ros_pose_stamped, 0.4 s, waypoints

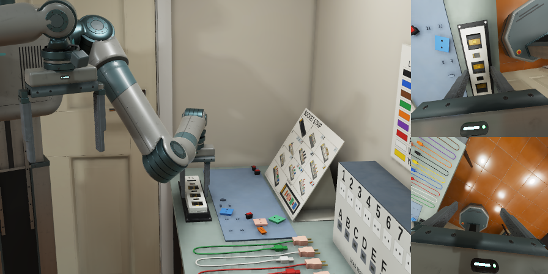R 626 -14 434, 0 0 -100, 0 -100 0, 128. L 124 550 42, 0 0 -100, -39 -92 0, 65. Base. Camera 1716 -318 803, -83 47 -30, 49 87 1
right_pose: {position: {x: 0.6256, y: -0.0143, z: 0.4343}, orientation: {x: 1.000, y: 0.000, z: -0.001, w: 0.001}}
right_gripper: {position: 0.1280}
left_pose: {position: {x: 0.1237, y: 0.5505, z: 0.0422}, orientation: {x: 0.980, y: -0.200, z: 0.001, w: 0.000}}
left_gripper: {position: 0.0654}
base: {forward: 0.0000, left: 0.0000, turn_left: 0.000}

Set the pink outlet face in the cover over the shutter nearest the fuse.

right_pose: {position: {x: 0.6257, y: -0.0149, z: 0.4341}, orientation: {x: 1.000, y: 0.000, z: -0.001, w: 0.001}}
left_pose: {position: {x: 0.1373, y: 0.5542, z: 0.0622}, orientation: {x: 0.981, y: -0.196, z: 0.000, w: 0.000}}
base: {forward: -0.0004, left: 0.0001, turn_left: 0.000}
